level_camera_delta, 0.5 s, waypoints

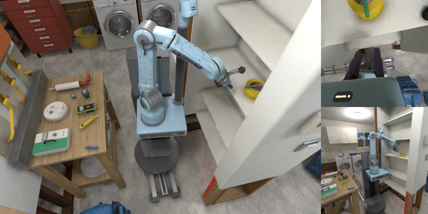R 340 706 685, 63 77 15, 22 2 -98, 30. Camera 1074, -2 79 62, 100 3 0

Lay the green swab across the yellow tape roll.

done
